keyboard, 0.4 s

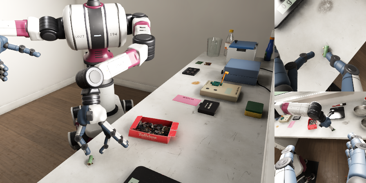R -408 200 699, 82 54 -20, -33 16 -93, 126, tips 0 -75 145, 23 74 147, 0 74 147, -23 74 147. L -151 453 543, 5 90 -44, -100 2 -8, 27, tips 0 23 145, 23 -102 130, 0 -22 146, -23 -102 130. Camera 493, -1 42 91, 100 3 0

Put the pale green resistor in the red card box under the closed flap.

L> a19 r9 s2
